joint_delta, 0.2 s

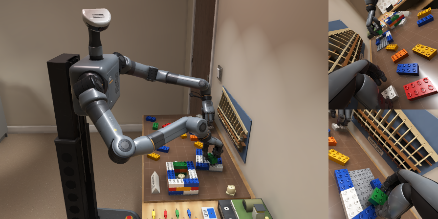R joints 32 39 -41 98 38 -61 20, 621 -119 79, -1 -1 -100, 87 49 -1, 28, tips 16 24 124, 25 68 125, 6 68 125, -13 42 58. L joints 41 55 -40 75 99 -66 -63, 619 285 66, 2 0 -100, -28 96 -1, 43, tips 16 -17 124, 26 -76 125, 6 -76 124, -13 -40 66. Torso joints 740. Base. Camera 477 -1283 825, -7 91 -40, 100 8 2

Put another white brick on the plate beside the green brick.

R550495478465632523331485t501508499i500496499m500496499r500499501 L500500500500500500500499t500500500i500500500m500500500r500500500 B500500500
